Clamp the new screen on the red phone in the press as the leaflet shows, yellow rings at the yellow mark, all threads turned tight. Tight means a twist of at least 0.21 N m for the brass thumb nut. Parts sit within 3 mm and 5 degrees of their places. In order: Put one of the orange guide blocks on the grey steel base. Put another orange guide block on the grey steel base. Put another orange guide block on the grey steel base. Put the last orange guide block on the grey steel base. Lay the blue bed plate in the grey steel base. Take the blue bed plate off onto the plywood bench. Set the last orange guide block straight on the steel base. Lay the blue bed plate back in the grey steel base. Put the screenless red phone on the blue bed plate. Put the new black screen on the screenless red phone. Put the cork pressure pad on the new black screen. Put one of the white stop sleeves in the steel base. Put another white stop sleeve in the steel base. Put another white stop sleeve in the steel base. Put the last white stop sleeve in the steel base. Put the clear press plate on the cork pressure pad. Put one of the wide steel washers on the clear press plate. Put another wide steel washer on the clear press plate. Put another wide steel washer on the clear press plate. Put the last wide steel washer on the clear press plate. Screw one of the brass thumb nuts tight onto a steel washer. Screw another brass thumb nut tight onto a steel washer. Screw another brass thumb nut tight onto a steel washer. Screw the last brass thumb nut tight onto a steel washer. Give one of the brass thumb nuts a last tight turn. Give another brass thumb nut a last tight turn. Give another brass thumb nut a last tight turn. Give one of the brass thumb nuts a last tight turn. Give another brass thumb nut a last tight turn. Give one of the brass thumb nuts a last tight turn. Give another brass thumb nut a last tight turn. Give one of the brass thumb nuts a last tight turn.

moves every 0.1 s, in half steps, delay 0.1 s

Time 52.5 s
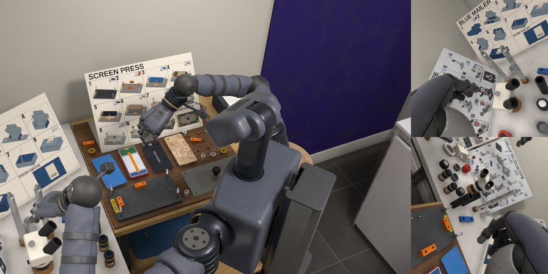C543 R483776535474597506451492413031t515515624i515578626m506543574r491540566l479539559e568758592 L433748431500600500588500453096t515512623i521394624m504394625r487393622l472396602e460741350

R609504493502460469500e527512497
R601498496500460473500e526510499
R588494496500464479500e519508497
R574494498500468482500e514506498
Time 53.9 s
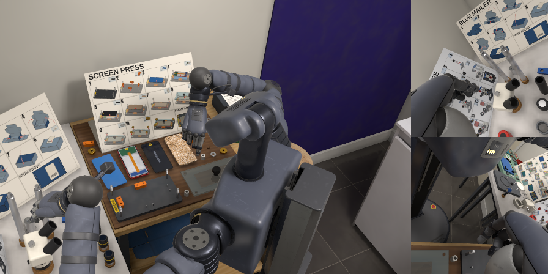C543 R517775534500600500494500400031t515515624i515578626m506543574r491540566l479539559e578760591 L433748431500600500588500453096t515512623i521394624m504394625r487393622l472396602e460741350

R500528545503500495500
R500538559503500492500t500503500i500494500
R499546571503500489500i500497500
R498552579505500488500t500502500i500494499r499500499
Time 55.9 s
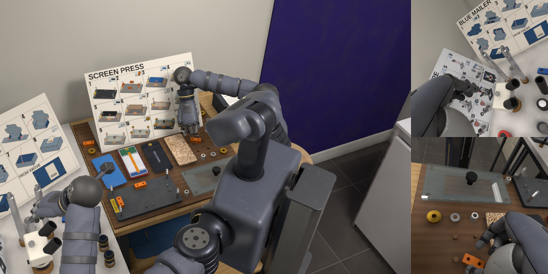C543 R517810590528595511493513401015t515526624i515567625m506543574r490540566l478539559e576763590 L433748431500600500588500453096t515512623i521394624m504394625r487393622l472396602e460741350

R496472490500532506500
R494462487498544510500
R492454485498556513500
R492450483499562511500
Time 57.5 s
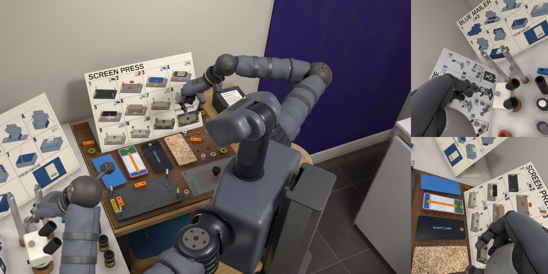C543 R509771575500600500401500516015t515526624i515567625m506543574r490540566l478539559e613730579 L433748431500600500588500453096t515512623i521394624m504394625r487393622l472396602e460741350

R497490497503514500500
hold
hold
hold
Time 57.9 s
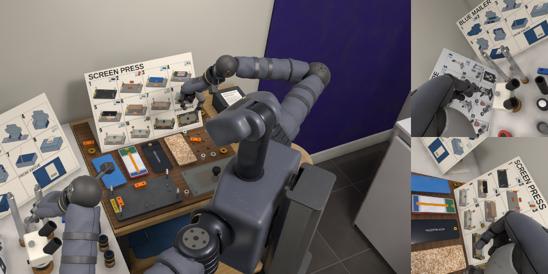C543 R509770574500600501403499522015t515526624i515567625m506543574r490540566l478539559e612731580 L433748431500600500588500453096t515512623i521394624m504394625r487393622l472396602e460741350

B500500496
B500500486
B500500471
R503500500 L500500503 B500500456
R504500501 L501500504 B500500444
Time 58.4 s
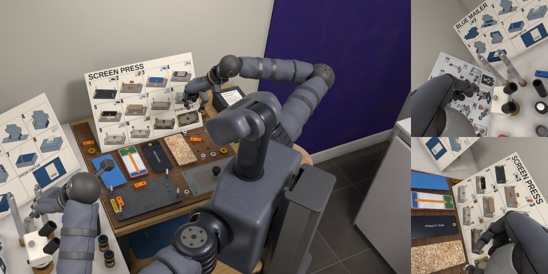C543 R516770577500600501404500528015t515526624i515567625m506543574r490540566l478539559e622731575 L432748438500600500586500448096t515512623i521394624m504394625r487393622l472396602e452741358

B500500435
B500500430
B500500428
R502500501 L500498500 B500500429
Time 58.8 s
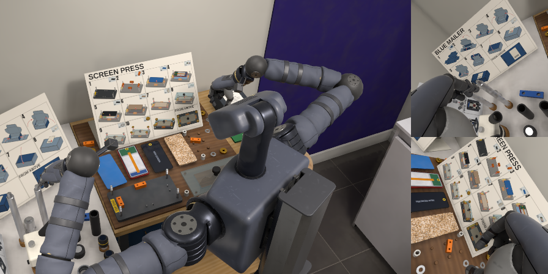C543 R541770583500600501411500546015t515526624i515567625m506543574r490540566l478539559e645731559 L431748463500600500574500432096t515512623i521394624m504394625r487393622l472396602e435741382

B500500434
B500500443
B500500455
R496498498 B500500469
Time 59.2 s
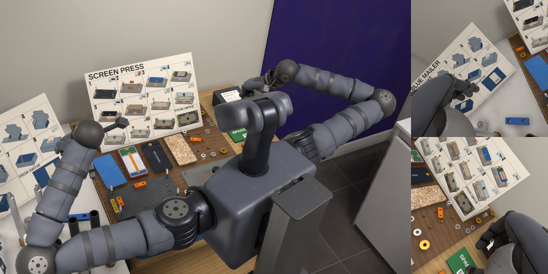C543 R566770584500600501421500562015t515526624i515567625m506543574r490540566l478539559e663730542 L436747487500600500560500420096t515512623i521394624m504394625r487393622l472396602e424741405

B500500484
R496500499 L497502497
hold
L501500498
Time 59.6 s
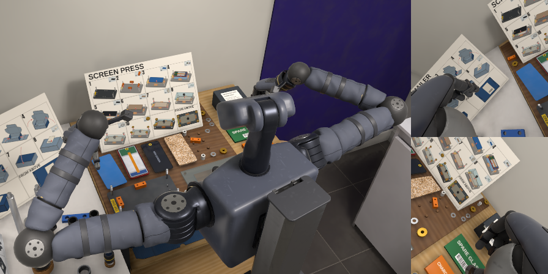C543 R571770583500600501424500565015t515526624i515567625m506543574r490540566l478539559e665731539 L437748492500600500556500417096t515512623i521394624m504394625r487393622l472396602e423741408

hold
hold
hold
hold
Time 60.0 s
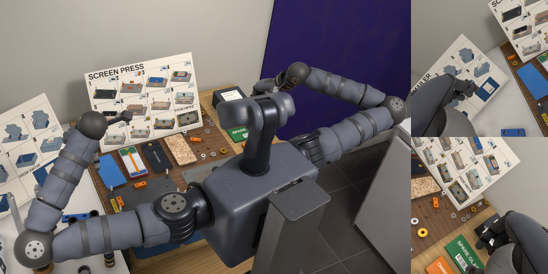C543 R571770583500600501424500565015t515526624i515567625m506543574r490540566l478539559e665731540 L437748491500600500556500417096t515512623i521394624m504394625r487393622l472396602e423741408

hold
Li499500500m500508500r500503501
Li497500500m500530494r500525500l501510505
Li495500500m501553474r501555484l504540505
Li495500500m502552453r502560458l507562484
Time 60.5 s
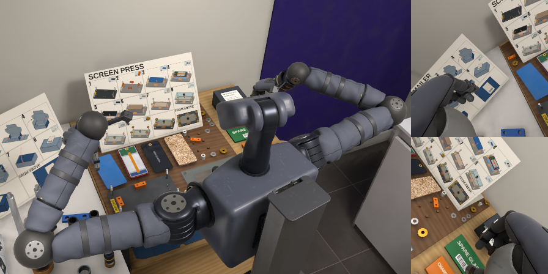C543 R571770583500600501424500565015t515526624i515567625m506543574r490540566l478539559e665731540 L437748491500600500556500417087t515512623i518394624m504425618r488420621l473409608e423741408

Lm502531456r502539446l506553458
Lm501510474r501514461l503526456
Ll500504472
Lm500501498r501500495l500500492
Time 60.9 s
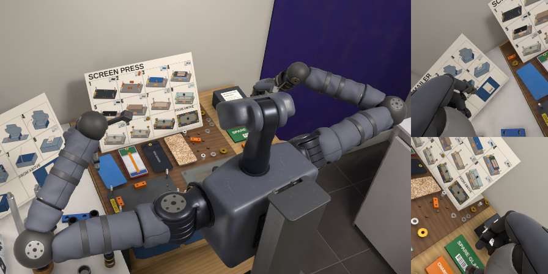C543 R571770583500600501424500565015t515526624i515567625m506543574r490540566l478539559e665731540 L437748491500600500556500417072t515512623i515395624m506456575r489460568l478462564e423741408

Ll501500498
Ll501500498
Ll500499497e505490491
Ll500499498e507482488
Le507482486
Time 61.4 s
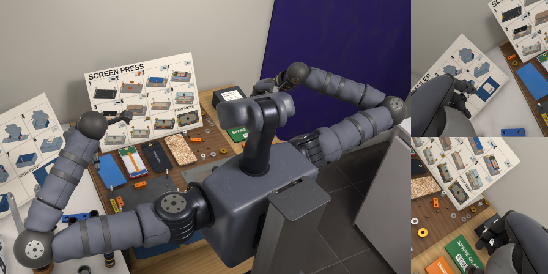C543 R571770583500600501424500565015t515526624i515567625m506543574r490540566l478539559e665731540 L437748491500600500556500417072t515512623i515395624m506457574r491460566l479461560e424739406

hold
Le507486488
hold
Le507486488
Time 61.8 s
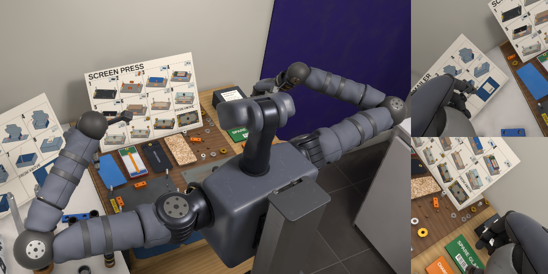C543 R571770583500600501424500565015t515526624i515567625m506543574r490540566l478539559e665731540 L437748491500600500556500417072t515512623i515395624m506457574r491460566l479461560e425737404

hold
Le506486489
hold
hold
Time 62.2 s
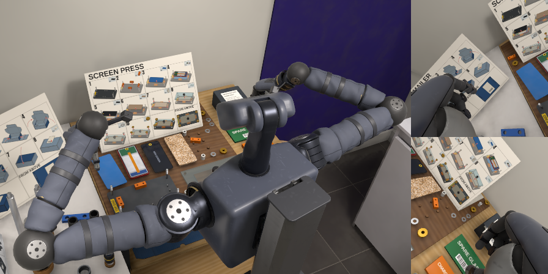C543 R571770583500600501424500565015t515526624i515567625m506543574r490540566l478539559e665731540 L437748491500600500556500417072t515512623i515395624m506457574r491460566l479461560e426734402

hold
hold
L498510512t500496501i500510502
L492520527500502500500t500488502i500517502
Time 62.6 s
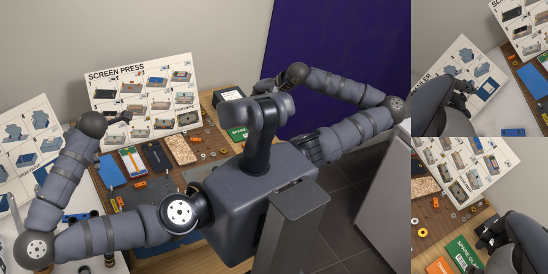C543 R571770583500600501424500565015t515526624i515567625m506543574r490540566l478539559e665731540 L437748492500600500556500417070t515512623i515397624m506457574r491460566l479461560e426734403

L485532546501504498500t500489501i500516501
L482544559501506496500t500487500i500511500
L480556571503508497500t500490500i500511500e489498536
L476560581503510499500t500489500i500512500e486498544
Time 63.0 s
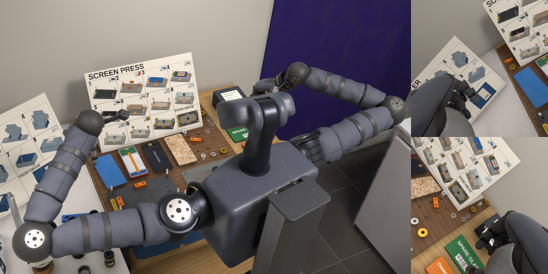C543 R571770583500600501424500565015t515526624i515567625m506543574r490540566l478539559e665731540 L434758504502600500553499415045t515496624i515415626m506457574r491460566l479461560e423734409

L475562585503510499500t500488500i500511500e484502554
L476564587503510497500t500489500i500512500e485506558
L474564586505510498500t500490500i500505500e487508557
L475564585505510498500t500491500i500506500
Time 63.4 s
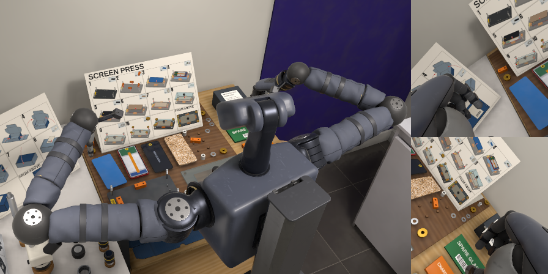C543 R571770583500600501424500565015t515526624i515567625m506543574r490540566l478539559e665731540 L428771523504600501546499411025t515483625i515429626m506457574r491460566l479461560e420735422

L475564585503510497500t500494500i500502500
L474564586503508497500t500493498i501513497m500500499r500500499l500500499
L474564586503508497500t500498500i500502500m500499500r499500500
L476564587503510497500t500492498i500508498
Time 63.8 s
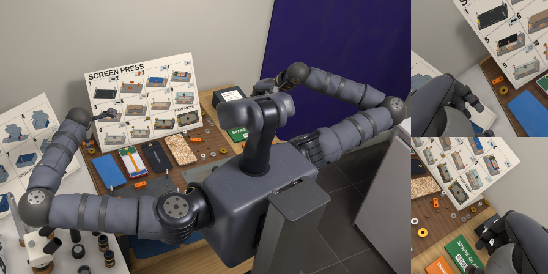C543 R571770583500600501424500565015t515526624i515567625m506543574r490540566l478539559e665731540 L423785541508600502540499408013t515475624i516437624m506457574r490460565l479461559e419739437

L476564587503510497500t501481495i502516495m500500497r500500498l500500498e506524577
L474564586503510497500t500498500i500501500m500500501r500500501l501500500e511524579
L474562586503510497500t500505502i499491502m500500501
L475562585503508497500t499511503
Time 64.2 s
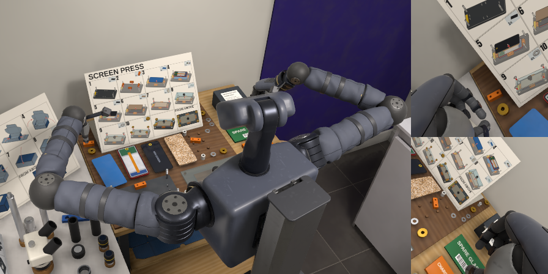C543 R571770583500600501424500565015t515526624i515567625m506543574r490540566l478539559e665731540 L418799560511599502532499405006t515469623i516440624m506456574r490460566l479461559e421744455

L478556577505508498500l500500501
L481548568505508498500
L486536550503506499500
L489524534
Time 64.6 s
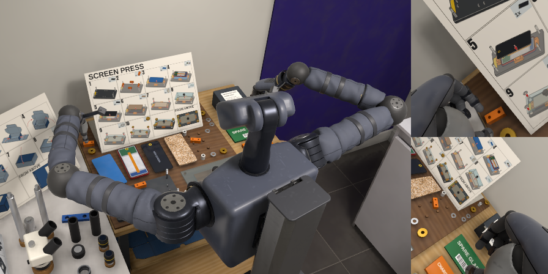C543 R571770583500600501424500565015t515526624i515567625m506543574r490540566l478539559e665731540 L414810574513599503527499404015t515474624i515432625m506456574r490460566l479461560e427752471

L493512519
hold
L500500500
hold
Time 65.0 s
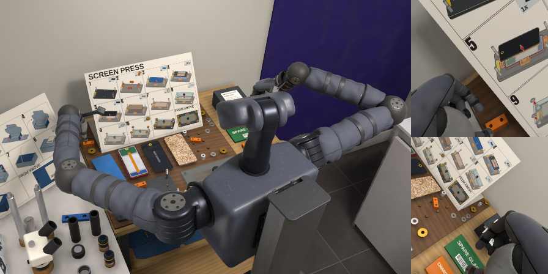C543 R571770583500600501424500565015t515526624i515567625m506543574r490540566l478539559e665731540 L413811576513599504527500404015t515474624i515432625m506456574r490460566l479461560e429754474

hold
Le498480506
Le499466504
Le500460506
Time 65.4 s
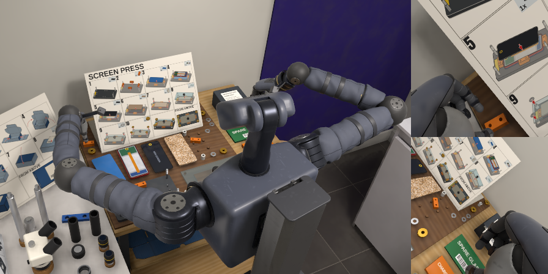C543 R571770583500600501424500565015t515526624i515567625m506543574r490540566l478539559e665731540 L413811576513599504527500404015t515474624i515432625m506456574r490460566l479461560e429750474

Le502464507
Le503466510
Re500498500 Le507466511
Le507468511
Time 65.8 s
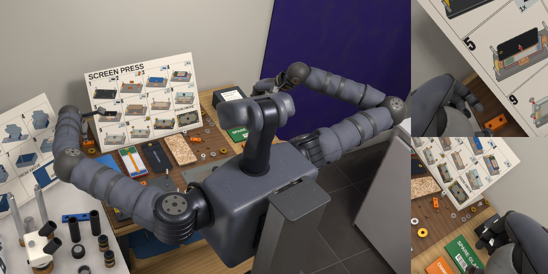C543 R571770583500600501424500565015t515526624i515567625m506543574r490540566l478539559e665731540 L413811576513599504527500404015t515474624i515432625m506456574r490460566l479461560e429743476

Le508470514
Le508474512
hold
hold
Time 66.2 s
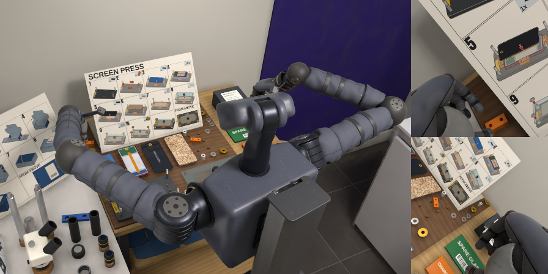C543 R571770583500600501424500565015t515526624i515567625m506543574r490540566l478539559e665732540 L413811576513599504527500404015t515474624i515432625m506456574r490460566l479461560e431738478

hold
hold
L500524500501498498500
L500546500501496498500e505520510
L500548500
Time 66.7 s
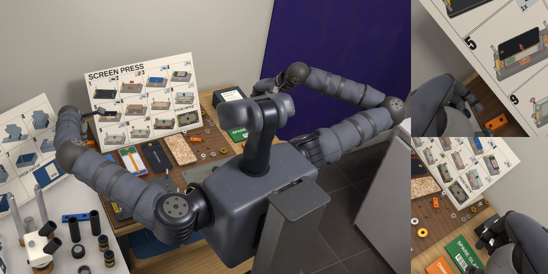C543 R571770583500600501424499565015t515526624i515567625m506543574r490540566l478539559e665731540 L413815576514599504528500404015t515474624i515432625m506456574r490460566l479461560e431740479

L500532500
L501522498
L500512500
hold
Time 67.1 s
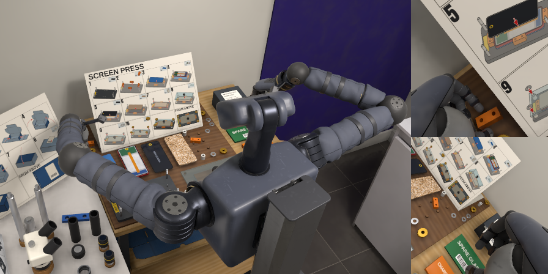C543 R571770583500600501424500565015t515526624i515567625m506543574r490540566l478539559e665730539 L413821576514599504529500404015t515474624i515432625m506456574r490460566l479461560e432743480

L500502500
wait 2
Lt500495500i500504500
hold
Lt500495500i500505500
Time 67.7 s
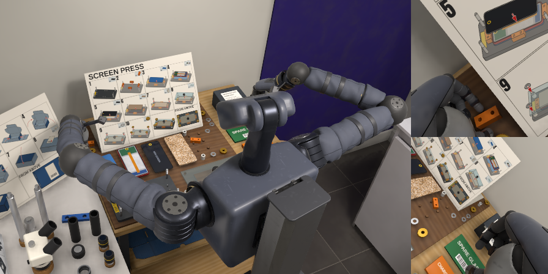C543 R571770583500600501424500565015t515526624i515567625m506543574r490540566l478539559e665730539 L413822576514599504529500404012t515472624i515434625m506456574r490460566l479461560e432743480

Lt500496500i500505500
Lt500496500i500505500
Lt500496500i501505500
Lt500500499i500501500
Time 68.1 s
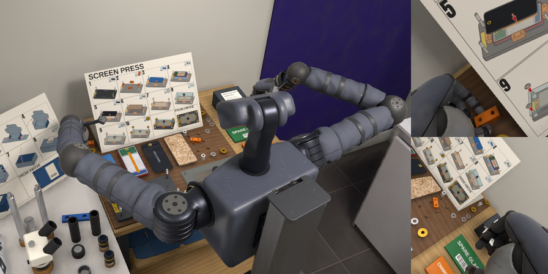C543 R571770583500600501424500565015t515526624i515567625m506543574r490540566l478539559e665730539 L413822576514599504529500404005t515468624i515439626m506456574r490460566l479461560e432743480

Lt501495498i501506498m500500499r500500499l500500499
Lt501489497i502511496m500500497r500500497l500500497
Lt501486496i502514495l501500497
L500492500m500500497r500500497
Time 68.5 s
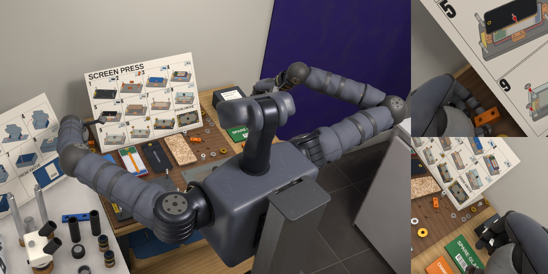C543 R571770583500600501424500565015t515526624i515567625m506543574r490540566l478539559e665730539 L413822576514599504529500404004t515467624i516441625m506456573r490460565l478461558e432743480

L500476500500502500500t501486496m500500497r500500497l501499497
L500460496500514500500m500500497
L500446489500534500500m500500497r500500497
L499444474500550500500m500500497r500500497l500500498
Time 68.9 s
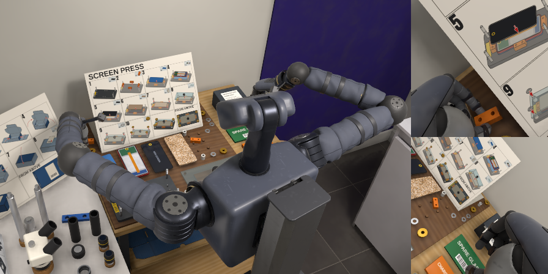C543 R571770583500600501424500565015t515526624i515567625m506543574r490540566l478539559e665730539 L413816576514599503521500402003t515467624i516441625m506456569r490460561l479460555e430742477

L499452451500560500500
L504470431500566500500t502487496m500500497r500499497l500500498e479506464
L514488422501568498500
L529498423499568497500
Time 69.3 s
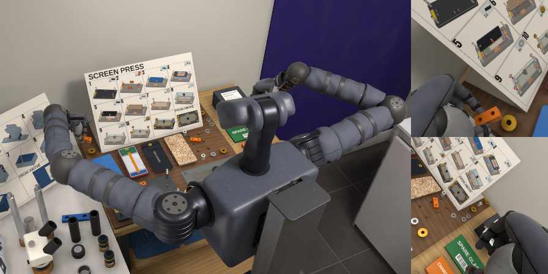C543 R571770583500600501424500565015t515526624i515567625m506543574r490540566l478539559e665731540 L414807564513599497477500403003t515466624i516441625m507456566r490460558l479460553e426744470

L544504427498568499500m500500497r500499499l500499499
L557506434498568499500e492504482
L565506441498570499500e497502490
L570506445498570499500m500499499r499499499l500499499e500498496
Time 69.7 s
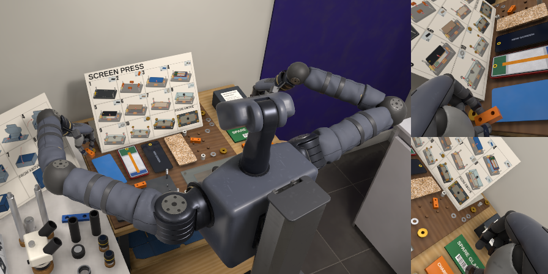C543 R571770583500600501424500565015t515526624i515567625m506543574r490540566l478539559e665731540 L423807549510599491433500426003t515467624i516441625m507456563r490459557l478459552e424745465

L571508447498568499500
L571508447498568499500
L573508446498568499500
L573508446498568499500e502494505
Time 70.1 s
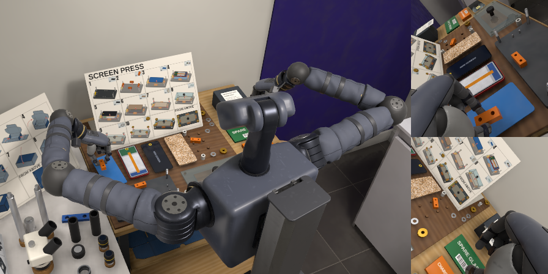C543 R571770583500600501424500565015t515526624i515567625m506543574r490540566l478539559e665731540 L438809538504599488405500469004t515467624i516441625m507455562r490458556l478458551e424746464

L573508448498568499500
L573508448498568499500
L573508448498568499500
L571506447498566499500e506494517
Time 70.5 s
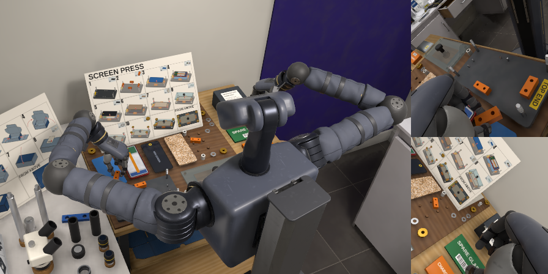C543 R571770583500600501424500565015t515526624i515567625m506543574r490540566l478539559e665731540 L453810527498599487402500519004t515467624i516441625m507455562r490458556l478458551e425745466

L571506447498566499500e509488522
L572506446499568502500
L572506446500568500500
L566506450498562499500
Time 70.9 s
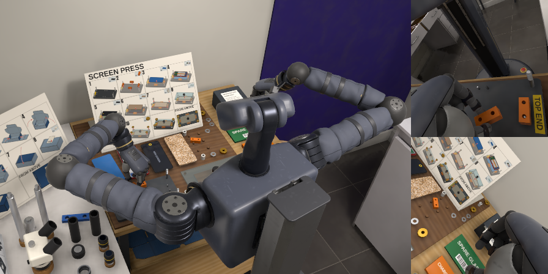C543 R571770583500600501424500565015t515526624i515567625m506543574r490540566l478539559e665731540 L468811515491599490423499564004t515467624i516441625m507455562r490458556l478458551e427744471

L557504457498554499500
L544504467498542499500e514496526
L532502478500530500500
L518502485500518500500
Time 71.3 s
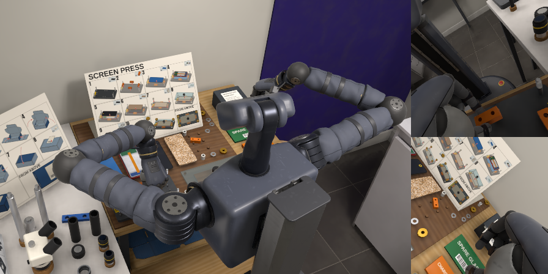C543 R571770583500600501424500565015t515526624i515567625m506543574r490540566l478539559e665731540 L479812507488599493452500588004t515467624i516441625m507455562r490458556l478458551e430744476

hold
L501500498
hold
hold
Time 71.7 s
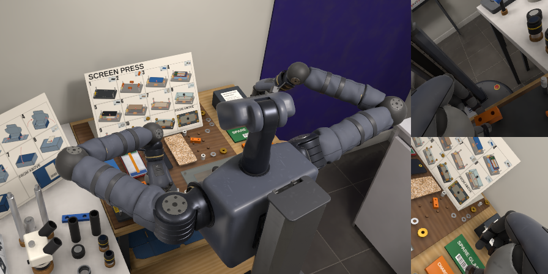C543 R571770583500600501424500565015t515526624i515567625m506543574r490540566l478539559e665731540 L481812506488599494457500590004t515467624i516441625m507455562r490458556l478458551e430744477

L502502501498498499500
L502506501496496500500
L503510503494496500500
L503512503494496500500
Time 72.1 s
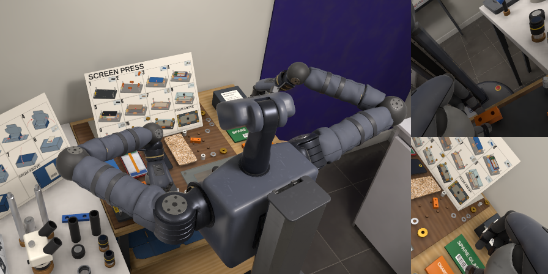C543 R571770583500600501424500565015t515526624i515567625m506543574r490540566l478539559e665731540 L481814506488599491455503589004t515467624i516441625m507455562r490458556l478458551e431745478

L502512501
L500512500
L500512500
L500510500
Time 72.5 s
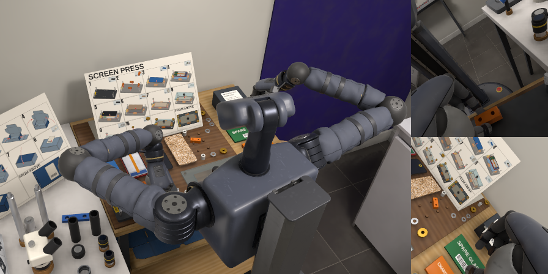C543 R571770583500600501424500565015t515526624i515567625m506543574r490540566l478539559e665731540 L481816506488599489454504589004t515467624i516441625m507455562r490458556l478458551e431747479

L500510500
L500510500
L501508498
hold
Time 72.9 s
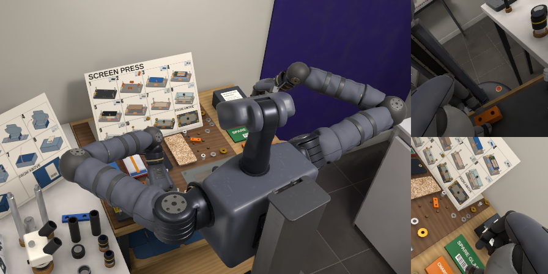C543 R571770583500600501424500565015t515526624i515567625m506543574r490540566l478539559e665731540 L481818506488599490454504589004t515467624i516441625m507455562r490458556l478458551e431748479

hold
L500500500
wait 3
R489508502500502500500 Lt501491497i501509497r500499500
R475520504500506500500 Lt500498499i500502499r500499500
